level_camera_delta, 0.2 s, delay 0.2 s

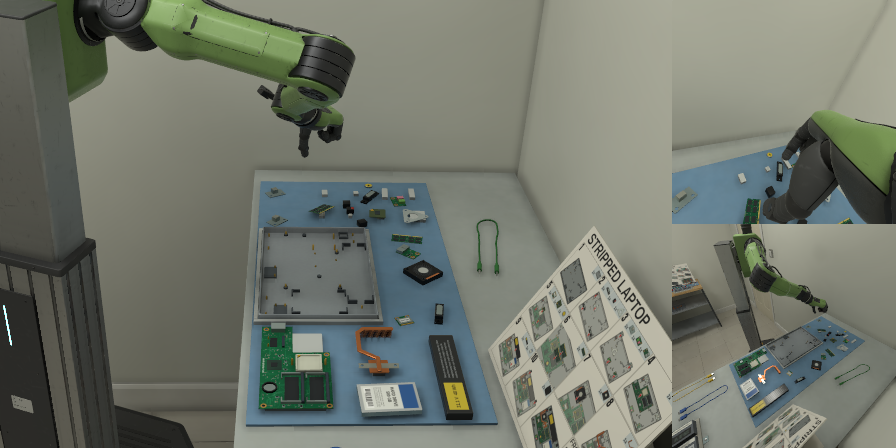R -12 787 1730, -5 94 33, 70 -20 68, 36, tips 15 10 124, 16 78 125, 6 44 74, -10 40 66. Base. Camera 978, 2 49 87, 100 -4 0

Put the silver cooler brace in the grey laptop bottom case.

R601556498505545493495t499505500i500499500m501500500r500500501 B500500500
